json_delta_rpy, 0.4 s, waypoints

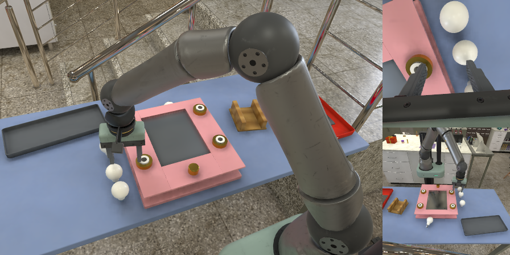R 454 320 965, 0 0 -100, 26 97 0, 63. Base. Camera -72 414 1626, 62 -34 -71, -41 -91 8

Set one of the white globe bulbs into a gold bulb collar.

{"arm": {"position": {"x": 1.2, "y": 35.7, "z": -5.1}, "rotation": {"roll": 0.4, "pitch": 0.0, "yaw": -1.9}}, "base": {"forward": 0.0, "left": 0.1, "turn_left": 0.0}}
